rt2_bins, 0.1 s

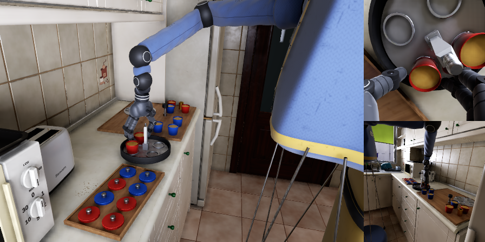R 726 -149 952, 10 -5 -99, 40 92 0, 63, tips 0 -44 176, 15 42 178, -15 42 178. Base. Camera 156 759 1462, 35 -86 -38, -92 -39 4

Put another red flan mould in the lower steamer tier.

0 128 128 128 128 128 128 148 128 128 128 128 128 128 128 128 128 128 128 128
